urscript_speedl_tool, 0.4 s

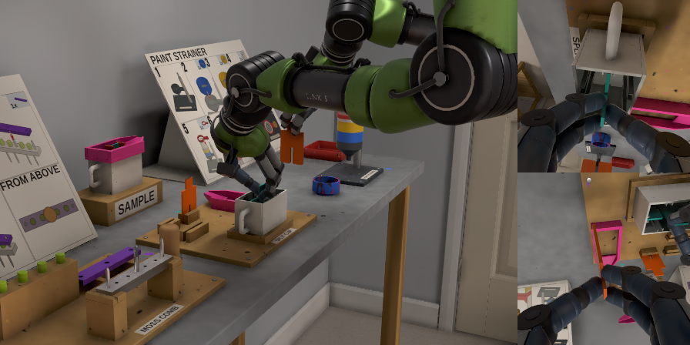R 65 260 1280, -49 86 14, -41 -8 -91, 0, tips 0 -7 144, 12 6 146, -12 6 146. L 8 348 1175, 30 85 43, -88 8 47, 0, tips 0 7 144, 12 -7 146, -12 -7 146. Camera 435, 0 26 96, 100 -1 0

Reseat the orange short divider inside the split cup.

speedl(in_tool([0.000, 0.000, 0.000, 0.00, 0.00, 0.00]), a=5) # right
rq_move(255) # right
set_thumb([0.000, 0.000, 0.000]) # right
set_index([0.000, 0.000, 0.000]) # right
set_middle([0.000, 0.000, 0.000]) # right
speedl(in_tool([-0.012, -0.004, -0.022, 0.00, 0.00, 0.00]), a=5) # left
rq_move(247) # left
set_thumb([0.000, 0.045, 0.015]) # left
set_index([0.000, -0.044, 0.015]) # left
set_middle([0.000, -0.047, 0.017]) # left
